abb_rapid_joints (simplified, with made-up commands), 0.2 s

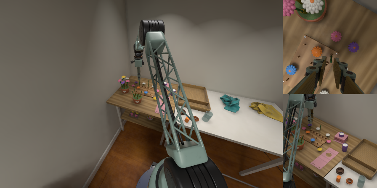R joints 17 55 63 0 63 -78, 974 -286 143, -3 0 -100, 88 -48 -2, 22. Torso joints 100. Base. Head -28 40. Camera 56 169 740, 68 -36 -64, -47 -88 0
MoveAbsJ [16.7,55.1,63.0,-0.5,63.4,-77.8], v10, fine, tool0;
g_MoveTo 22.0;
Set_torso [100.5];
Set_base [0.0,0.0,0.0];
Set_head [-28.0,39.9];

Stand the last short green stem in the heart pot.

MoveAbsJ [16.8,55.6,65.3,-0.5,58.9,-77.9], v150, fine, tool0;
Set_base [0.1,-0.1,0.0];
